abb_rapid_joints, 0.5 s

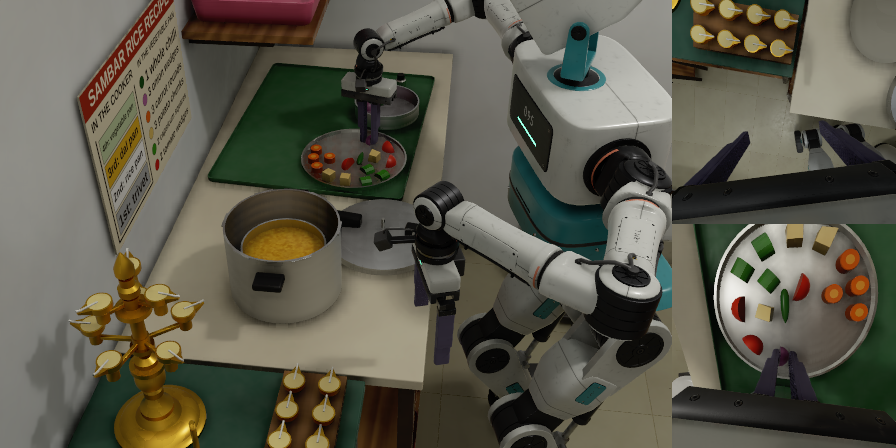R joints 66 93 -83 99 -91 73 -52, 340 -541 21, 0 0 -100, 84 -53 0, 18. L joints 106 63 -99 119 -81 91 -125, 390 275 158, 0 0 -100, 0 -100 0, 128. Torso joints 302. Base. Camera 684 1256 1190, -11 -78 -62, -99 16 -3
T_ROB_R: MoveAbsJ [65.9,93.1,-82.9,98.9,-91.4,73.3,-51.6], vmax, fine, tool0;
T_ROB_R: g_MoveTo 18.1;
T_ROB_L: MoveAbsJ [106.1,63.4,-98.9,118.8,-81.1,91.3,-125.0], vmax, fine, tool0;
T_ROB_L: g_MoveTo 128.0;
Set_torso [301.7];
Set_base [0.0,0.0,0.0];

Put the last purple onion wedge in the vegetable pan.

T_ROB_R: MoveAbsJ [67.9,102.1,-78.2,96.1,-86.5,79.9,-63.4], vmax, fine, tool0;
T_ROB_R: g_MoveTo 15.5;
